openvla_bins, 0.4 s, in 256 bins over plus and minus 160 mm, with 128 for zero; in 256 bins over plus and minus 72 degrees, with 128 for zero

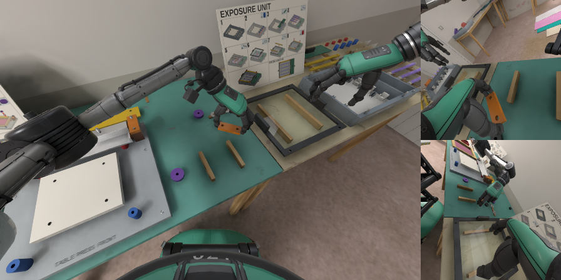R 339 -114 424, 0 57 82, -97 -21 15, 82, tips 15 -2 124, 24 95 125, 7 95 125, -10 40 66, -21 39 59. L 66 -45 501, 0 57 82, -95 -24 17, 70, tips 15 -4 124, 24 -88 125, 7 -88 125, -10 -42 56, -22 -42 51. Base. Head 0 46. Camera 441, 0 -57 -82

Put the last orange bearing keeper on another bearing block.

128 128 128 128 128 128 218 128 128 128 128 128 128 128 128 128 128 128 128 128 128 128 95 120 114 127 103 93 145 128 129 128 128 127 128 128 127 128 128 127 128 128 128 128 128 128 128 128 128
